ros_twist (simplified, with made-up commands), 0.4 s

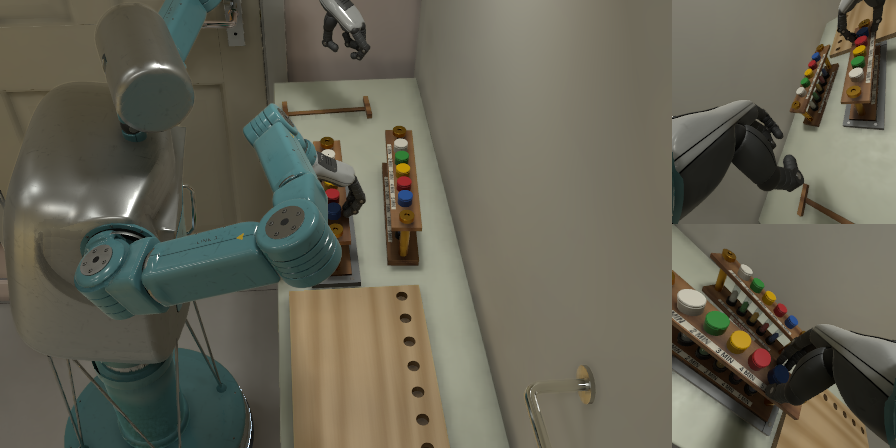R 445 -9 125, -1 0 -100, 100 0 -1, 34, tips 15 22 125, 21 71 126, 4 72 125. L 498 355 210, 0 0 -100, -76 65 0, 19, tips 17 -23 106, 17 -71 107, 6 -43 75. Base. Camera 367 -965 1066, 6 70 -72, 100 -8 0

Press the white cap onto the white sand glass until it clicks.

right_twist: {linear: {x: 0.000, y: 0.032, z: 0.095}, angular: {x: 0.00, y: 0.00, z: 0.00}}
right_gripper: {position: 0.023}
right_thumb: {thumb_x: 0.000, thumb_y: 0.018, thumb_z: 0.000}
right_index: {index_x: 0.000, index_y: -0.018, index_z: 0.000}
right_middle: {middle_x: 0.000, middle_y: -0.013, middle_z: 0.000}
left_twist: {linear: {x: 0.000, y: 0.000, z: 0.000}, angular: {x: 0.00, y: 0.00, z: 0.00}}
left_gripper: {position: 0.019}
left_thumb: {thumb_x: 0.000, thumb_y: 0.000, thumb_z: 0.000}
left_index: {index_x: 0.000, index_y: 0.000, index_z: 0.000}
left_middle: {middle_x: 0.000, middle_y: 0.000, middle_z: 0.000}
cmd_vel: {linear: {x: 0.000, y: 0.000}, angular: {z: 0.000}}
